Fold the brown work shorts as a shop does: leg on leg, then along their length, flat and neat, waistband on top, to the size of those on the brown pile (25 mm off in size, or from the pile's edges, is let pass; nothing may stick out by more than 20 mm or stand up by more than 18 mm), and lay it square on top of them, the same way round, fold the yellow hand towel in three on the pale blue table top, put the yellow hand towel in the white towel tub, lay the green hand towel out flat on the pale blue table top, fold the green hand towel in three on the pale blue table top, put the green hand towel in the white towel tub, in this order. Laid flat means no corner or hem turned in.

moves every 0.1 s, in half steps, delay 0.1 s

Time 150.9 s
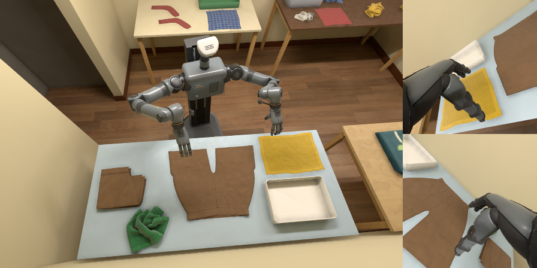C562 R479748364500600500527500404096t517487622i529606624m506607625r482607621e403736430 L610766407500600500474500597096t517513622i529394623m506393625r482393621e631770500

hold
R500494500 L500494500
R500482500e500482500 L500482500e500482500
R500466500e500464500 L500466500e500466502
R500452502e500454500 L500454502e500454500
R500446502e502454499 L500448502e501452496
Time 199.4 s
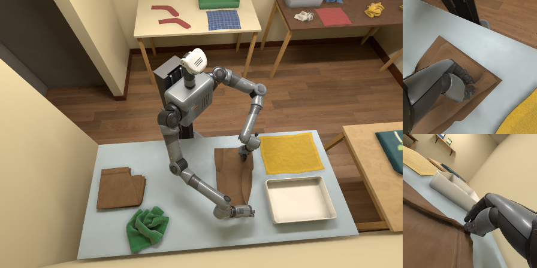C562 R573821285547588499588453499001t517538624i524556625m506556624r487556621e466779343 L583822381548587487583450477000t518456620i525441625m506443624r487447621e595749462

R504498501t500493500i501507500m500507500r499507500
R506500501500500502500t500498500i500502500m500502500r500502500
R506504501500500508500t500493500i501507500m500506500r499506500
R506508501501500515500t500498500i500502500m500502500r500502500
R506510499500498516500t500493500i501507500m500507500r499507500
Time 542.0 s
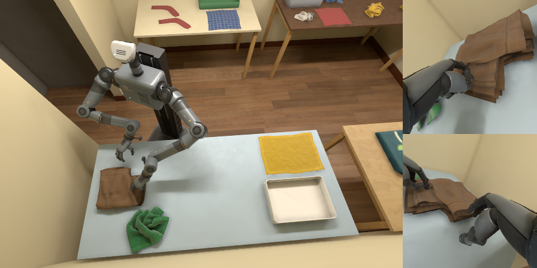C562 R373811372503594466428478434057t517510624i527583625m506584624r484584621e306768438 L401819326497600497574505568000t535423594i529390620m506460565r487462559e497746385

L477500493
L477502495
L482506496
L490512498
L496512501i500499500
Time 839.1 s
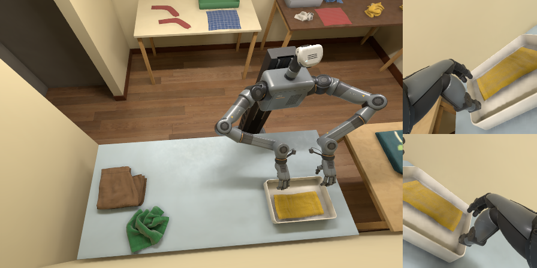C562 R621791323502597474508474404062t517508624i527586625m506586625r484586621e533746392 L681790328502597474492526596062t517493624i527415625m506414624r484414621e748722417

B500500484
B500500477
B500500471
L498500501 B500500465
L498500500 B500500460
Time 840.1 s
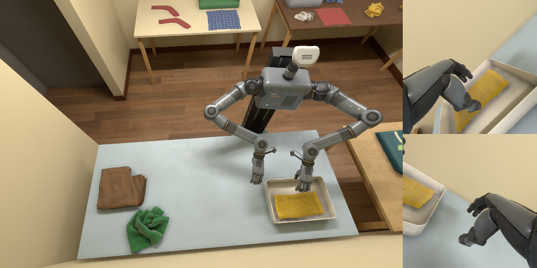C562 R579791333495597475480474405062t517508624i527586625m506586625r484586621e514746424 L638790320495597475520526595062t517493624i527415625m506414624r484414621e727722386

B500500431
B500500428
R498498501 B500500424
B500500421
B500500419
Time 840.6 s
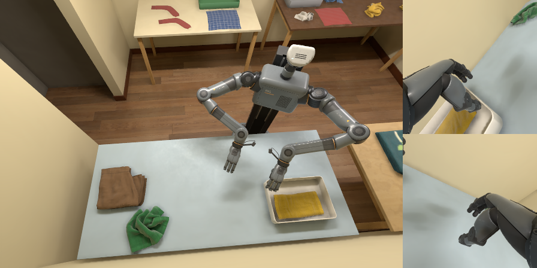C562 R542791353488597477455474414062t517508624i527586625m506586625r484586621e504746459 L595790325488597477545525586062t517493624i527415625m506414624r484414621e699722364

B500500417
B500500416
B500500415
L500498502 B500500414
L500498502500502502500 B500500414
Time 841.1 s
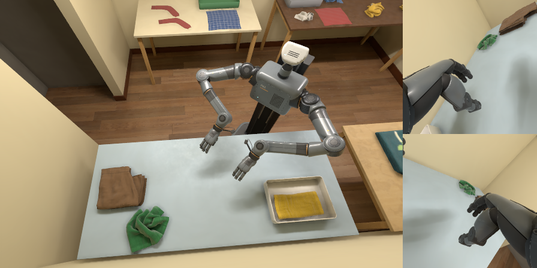C562 R508791388482597482431474433062t517508624i527586625m506586625r484586621e506746500 L550790344482597482569525567062t517493624i527415625m506414624r484414621e661722349

B500500415
L500500500500500500500 B500500416
B500500417
B500500419
B500500422
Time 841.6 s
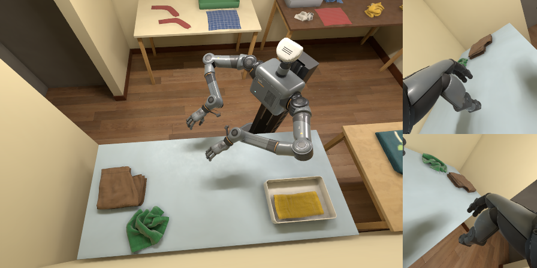C562 R487791431477597489413474458062t517508624i527586625m506586625r484586621e520746538 L513790377477597489587526542062t517493624i527415625m506414624r484414621e620722346

B500500425
L502498499 B500500429
B500500433
R500500498 B500500437
B500500441
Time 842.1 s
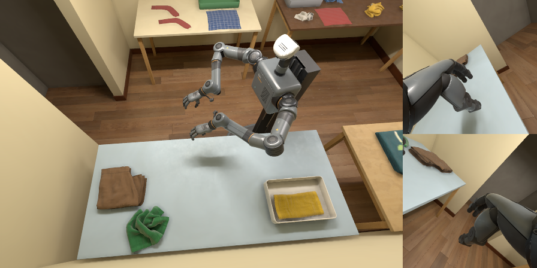C562 R481791470475597495405474482062t517508624i527586625m506586625r484586621e541746565 L492790411475597495595526517062t517493624i527415625m506414624r484414621e587722354

B500500446
B500500451
L500500498 B500500457
B500500463
R500500498 B500500469
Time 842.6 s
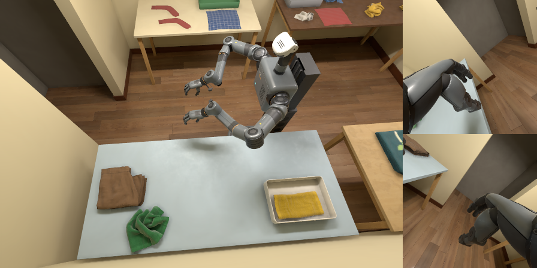C562 R483791497474597500403474499062t517508624i527586625m506586625r484586621e559746580 L483790437474597500597526500062t517493624i527415625m506414624r484414621e566722364

L502500499 B500500475
R500500498 B500500480
L500500498 B500500487
R500498498 L501500496 B500500493
B502500498
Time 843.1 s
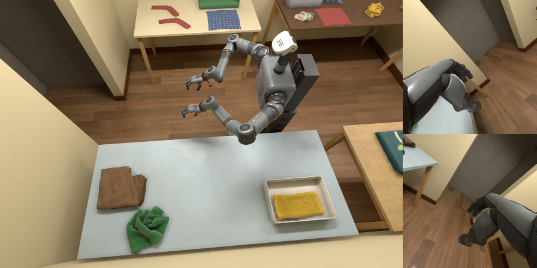C562 R485791507474597501404474506062t517508624i527586625m506586625r484586621e566746585 L481790447474597502596526494062t517493624i527415625m506414624r484414621e560722368

B507500500
L498500500 B514500501
B522500501
B529500501
B535500500
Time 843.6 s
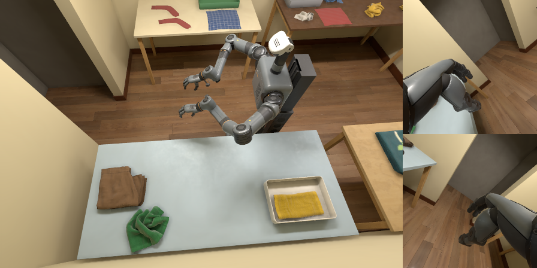C562 R476791507474597501404474506062t517508624i527586625m506586625r484586621e556746585 L472790447474597502596526494062t517493624i527415625m506414624r484414621e551722368

B541500500
B548500500
R498502500 B553500501
B558500501
B561500501
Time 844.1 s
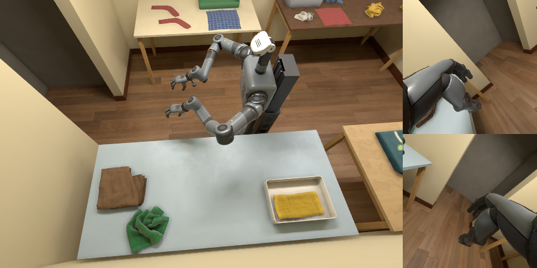C562 R449791506474597501404474506062t517508624i527586625m506586625r484586621e530746584 L445790446474597502596526494062t517493624i527415625m506414624r484414621e524722368

B564500500
B567500500
B569500500
B570500501
B569500501
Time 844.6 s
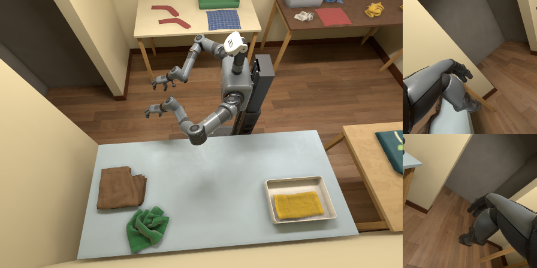C562 R412791506474597501403474506062t517508624i527586625m506586625r484586621e493746584 L408790446474597502596526494062t517493624i527415625m506414624r484414621e487722367

B568500501
B567500500
B565500500
B562500500
B558500500
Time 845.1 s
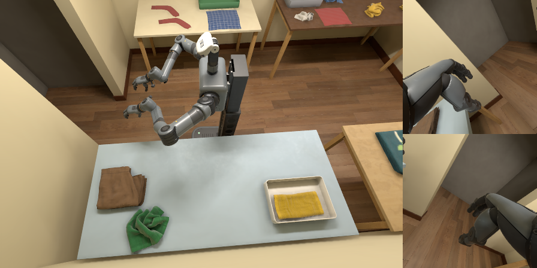C562 R375791505475597501403475505062t517508624i527586625m506586625r484586621e456746583 L372790445474597502596526494062t517493624i527415625m506414624r484414621e451722367

B553500500
B548500501
B542500501
B536500500
B529500500
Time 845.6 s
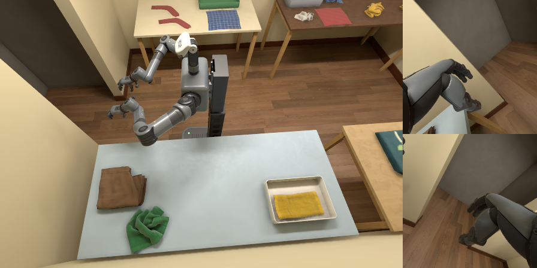C562 R350791505475597501403475505062t517508624i527586625m506586625r484586621e431746583 L347790445474597502597526494062t517493624i527415625m506414624r484414621e426722366

B522500500
B515500500
B508500500
B502500502
B500500508
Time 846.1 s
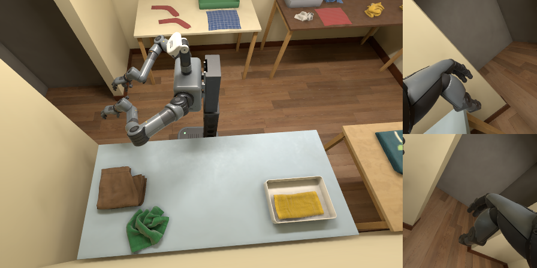C562 R343791504475597501403475505062t517508624i527586625m506586625r484586621e424746583 L340790444474597502597526494062t517493624i527415625m506414624r484414621e419722366

B502500517
B503500526
R497502495 L497502497500498500500 B504500534
B506500540
R500498498 L502500499 B507500547
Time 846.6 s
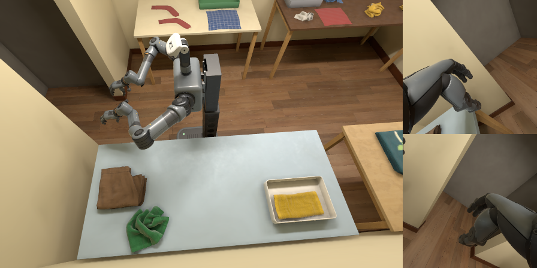C562 R339791489474597499403474495062t517508624i527586625m506586625r484586621e411747575 L342790429474597498596526505062t517493624i527415625m506414624r484414621e428722360

L502500499 B507501553
R500500498 B508501559
B509501564
L500500498 B509501569
L500500498 B510501574
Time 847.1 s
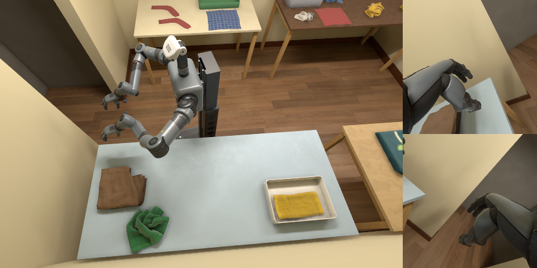C562 R335791453476597493407474473062t517508624i527586625m506586625r484586621e385747553 L351790395475597493593526527062t517493624i527415625m506414624r484414621e452722347

R500498498 B511501577
B511501580
L500500498 B511501582
B511501582
B511501582
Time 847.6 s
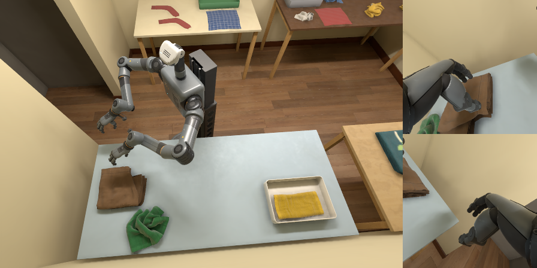C562 R342791406479597486419475447062t517508624i527586625m506586625r484586621e360747516 L375790356479597486580526554062t517493624i527415625m506414624r484414621e485722340

B511501582
B511501581
B511501579
B510501576
B509501572
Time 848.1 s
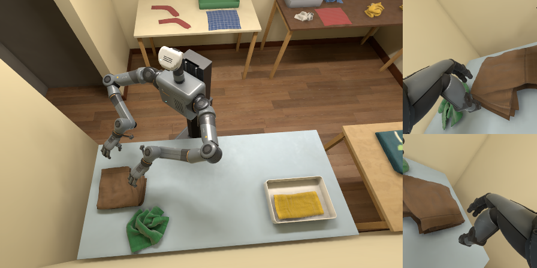C562 R363791363484597480439475425062t517508624i527586625m506586625r484586621e347747474 L410790325484597480561526575062t517493624i527415625m506414624r484414621e520722344

B509501567
B509501562
R500500502 B508501556
B507501550
L498498501 B506501543
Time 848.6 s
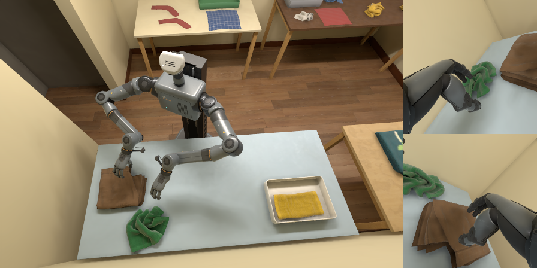C562 R387791336489597477458475413062t517508624i527586625m506586625r484586621e346747440 L442790310489597477542526587062t517493624i527415625m506414624r484414621e544722353

Le496492499 B505501537
B503501529
R498498501 B502501522
L500500502 B502501514
R497500503 L498500501
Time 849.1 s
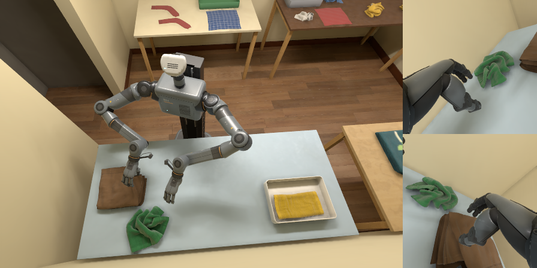C562 R400791326491597476467474409062t517508624i527586625m506586625r484586621e348747425 L456790306491597476532526591062t517493624i527415625m506414624r484414621e554721359

hold
hold
hold
hold
hold
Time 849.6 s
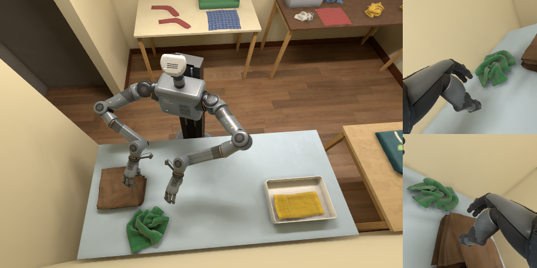C562 R400791326491597476467474409062t517508624i527586625m506586625r484586621e348747426 L456790306491597475532526591062t517493624i527415625m506414624r484414621e553721359

L497506495498498501500 B500500500
L493512488493496503500t500497500i500501500m500501500r500501500
L489524477487494503500t500499499m500502500
L483536465481492504500t500498500m500501500r500503500
L479546458478490505500t500494500i500503500m500503500
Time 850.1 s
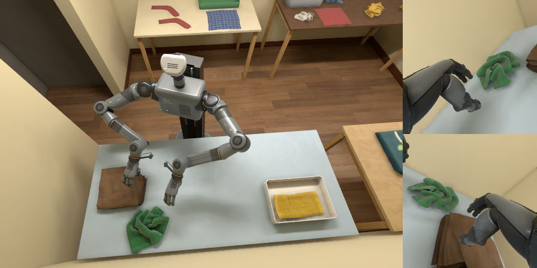C562 R400791326491597476467474409062t517508624i527586625m506586625r484586621e348747426 L454795300490594466528535589059t517491623i527415625m506415624r484415621e549728356

L475550455476490507500t500497500m500504500r500503500
L475552455473490508500t500497500i500501500m500501500e450556484
L475552455474490506500i500501500m500502500r500502500e447558490
L474552453476490505500t500499500m500501500r500502500e440560492
L474554455478490505500t500495500i500503500m500502500r500503500
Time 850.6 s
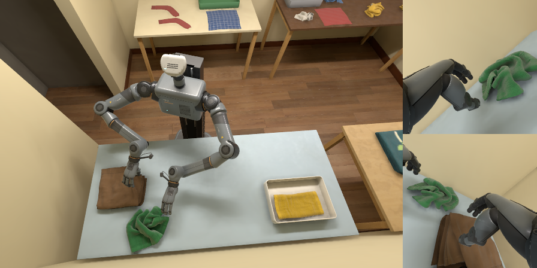C562 R400791326491597476467474409062t517508624i527586625m506586625r484586621e348746426 L447808287490583445517556581052t517487624i527418625m506418624r484419621e535744352

L475552457481490504500t500499500i500503500m500503500
L478546460483492504500t500497500m500501500
L484536472487494503500t500501500i500502500m500502500
L490522483t500498500m500501500
L496510491t500501500
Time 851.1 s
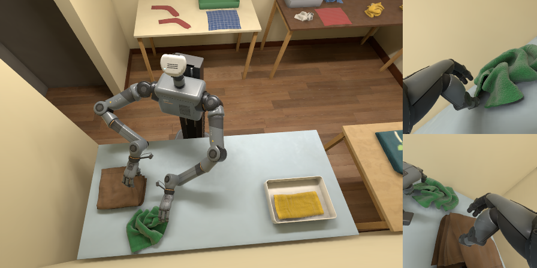C562 R400791326491597476467474409062t517508624i527586625m506586625r484586621e348747426 L441819277491575434510566574047t517484624i526421625m506421624r485421621e522756354

L500502498498500500500
hold
hold
L497502497
L493504494
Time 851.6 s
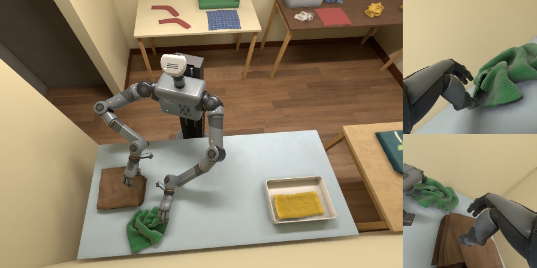C562 R400791326491597476467474409062t517508624i527586625m506586625r484586621e348747426 L441820277492574434510567574047t517485624i526422625m506421624r485421621e521757354

L490506491
L490506489501498502500i500501500r500501500
L493506486t500499500m500501500
L494504482500500500500m500502500r500501500e484498500
L497500479t500496499i500503499m500501500r501506500
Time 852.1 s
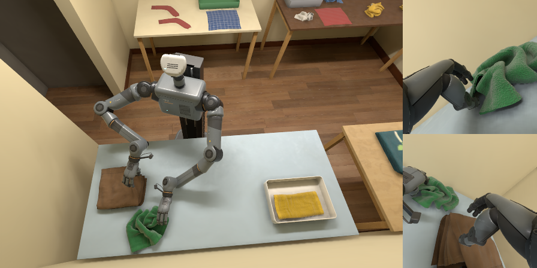C562 R400791326491597476467474409062t517508624i527586625m506586625r484586621e348747426 L439821273491575434509567574046t517484624i526422625m506422624r485422621e517758355

L497498477t500499500i500502500r500502500
L500500482i500500499m500501500r500500499
L501500488i500499500
L501500494
Lr500499500
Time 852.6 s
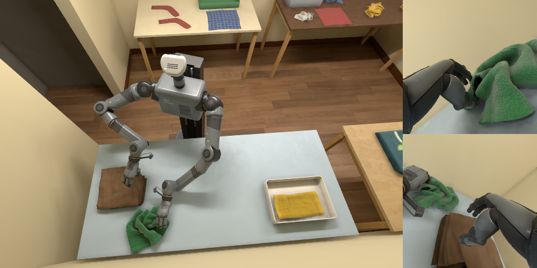C562 R400791326491597476467474409062t517508624i527586625m506586625r484586621e348747426 L438821269491575434509567574044t517484624i526423625m506423624r485424620e515759355

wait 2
L496500501
L490500500
L488500499498500500500
L488500497496502499500
L492500490494502501500
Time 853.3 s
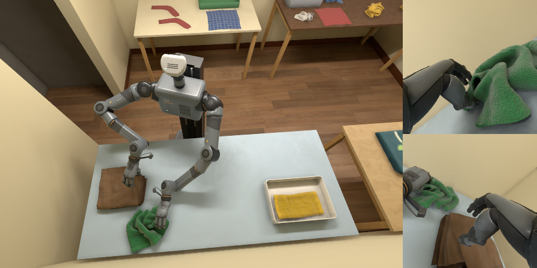C562 R400791326491597476467474409062t517508624i527586625m506586625r484586621e348747426 L436821269491574433509567573044t517484624i526423625m506423624r485423621e513760356

L495498485494500501500
L500498484496500501500
L501498486496500501500
L500500492
hold
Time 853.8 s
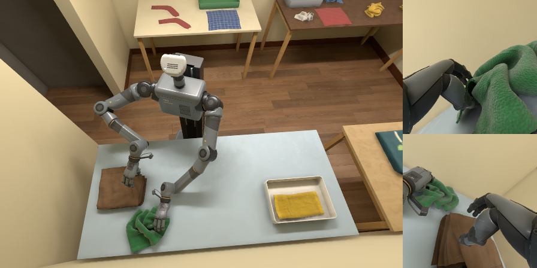C562 R400791326491597476467474409062t517508624i527586625m506586625r484586621e348747426 L436821265491571430509571570044t517484624i526423625m506423624r485423621e509761357

hold
hold
L502498500
L504498501
L504498499
L506498499t500499500r500502500
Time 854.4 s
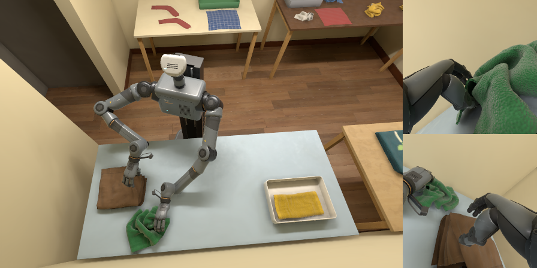C562 R400791326491597476467474409062t517508624i527586625m506586625r484586621e348747426 L436821265491571430509571570044t517484624i526423625m506423624r485423621e510761357

L508496502i500501500r500501500
L510494502t500498500i500502500m500502500r500502500
L508494502t500496500m500501500r500505500
L508494502t500498500i500502500m500502500r500502500
L507492504t500498500i500501500m500501500r500504500
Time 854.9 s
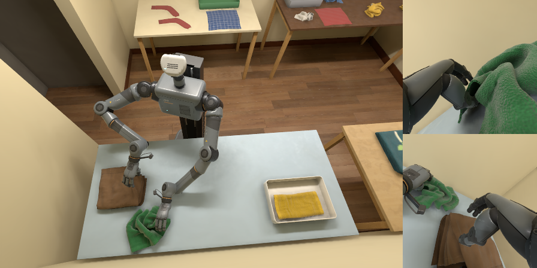C562 R400791326491597476467474409062t517508624i527586625m506586625r484586621e348747426 L438820265491571430509571570040t517481624i526425625m506425624r485427621e513760356

L507492504t500495499i500503500m500502500r500503500
L507494506t500496500i500504500m500504500r500502500
L507494506t500497500i500502500m500501500r500502500
L504496507t500500501i500501500m500501500e505488495
L504498507t500496500i500505500m500505500r500504500e505490497
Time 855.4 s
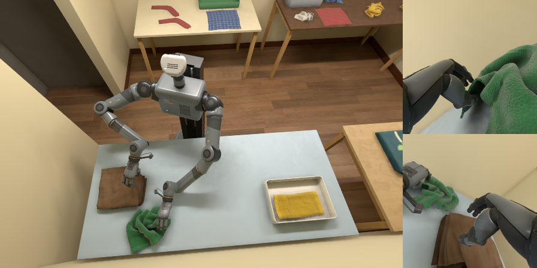C562 R400791326491597476467474409062t517508624i527586625m506586625r484586621e348747426 L440818266491571430509571570032t517477624i526429625m506428624r485430621e516758355

L504500507t500495500m500510500r500504500
L504502507t500494500i500505500m500510500r500504500
L503502507t500496500i500505500m500505500r500504500
Lt500495500i500505500m500502500r500504500
Lt500498499i500501500r501506500
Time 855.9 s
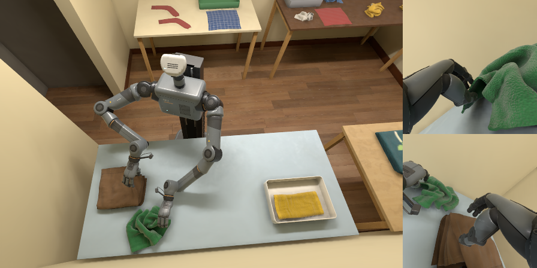C562 R400791326491597476467474409062t517508624i527586625m506586625r484586621e348747426 L441818268491571430509571570017t517471624i525436625m506438624r486436621e517757354

Lt500494498i500502499m500503499r501506500
Lt500498500i500501500m500501500r500503500
Lt500495499i500504499r500502500
Lt500502501i500500501m500501501
Lt500498500i500503500m500504500r500504500
Lt500498501i500503501m500505500r500504500
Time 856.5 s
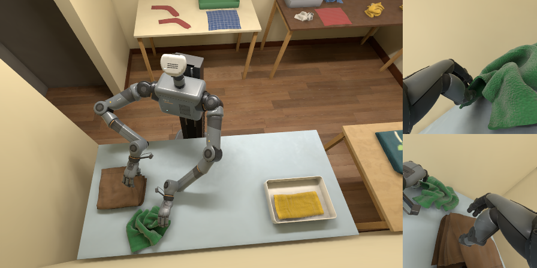C562 R400791326491597476467474409062t517508624i527586625m506586625r484586621e348747426 L441818268491571430509571570010t517466623i525439625m506440625r486443621e517757355

Li500505500m500505500r500504500
Lt500496500i500505500m500505500r500505500
Lt500495500i499506500m500505500
Lt500495500i499506500m500506500r500505500
Lt500494499i499507499m500506499
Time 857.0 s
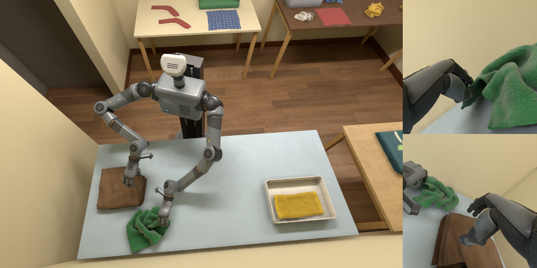C562 R400791326491597476467474409062t517508624i527586625m506586625r484586621e348747426 L441818268491571430509571570001t517463624i524445626m506446626r487450621e517757355

Li500505498m500503498
Lt501488496i499508497m500505497
Lt501483495i499509497m500506497
Lt502481494i499509497m500507497
hold
hold
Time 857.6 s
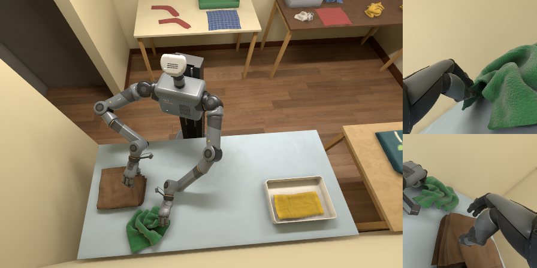C562 R400791326491597476467474409062t517508624i527586625m506586625r484586621e348747426 L441818268491571430509571570000t517464625i524448625m506448626r487452621e517757355

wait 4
L504496501
L508490502
L514484503
L522478503
L530470505
L537466509
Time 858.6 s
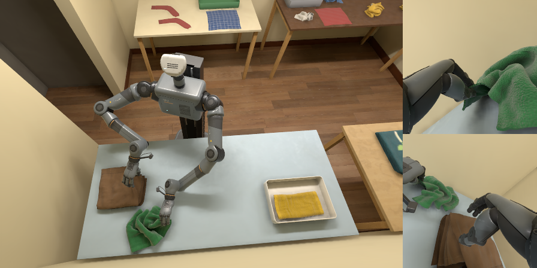C562 R400791326491597476467474409062t517508624i527586625m506586625r484586621e348747426 L445814269491571430509571570000t517464625i524448625m506448626r487452621e524753353

L547462511
L555458511e558456497
L559458512500498500500e559456501
L560460514502496500500
L562462516500494500500
